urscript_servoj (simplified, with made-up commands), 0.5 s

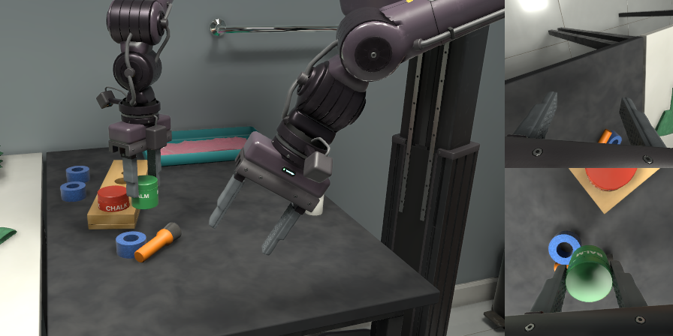R joints 80 23 -109 64 -65 1 24, 560 -162 115, 0 1 -100, -94 -33 -1, 47. L joints 78 46 -105 90 -36 -10 1, 589 157 161, 39 -30 -87, 70 -52 49, 70. Torso joints 875. Base. Camera 999 654 487, -61 -71 -35, -77 64 2
right: servoj([1.3907, 0.4013, -1.8960, 1.1244, -1.1321, 0.0129, 0.4129])
right: rq_move(147)
left: servoj([1.3669, 0.7982, -1.8352, 1.5621, -0.6352, -0.1737, 0.0232])
left: rq_move(94)
set_torso([0.875])
set_base([0.000, 0.000, 0.0000])

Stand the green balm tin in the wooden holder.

right: servoj([1.4272, 0.7290, -1.9041, 1.3136, -1.1239, -0.0002, 0.3744])
right: rq_move(161)
left: servoj([1.3626, 0.7957, -1.8370, 1.5570, -0.6299, -0.1739, 0.0204])
set_torso([0.878])
set_base([0.000, 0.000, 0.0003])
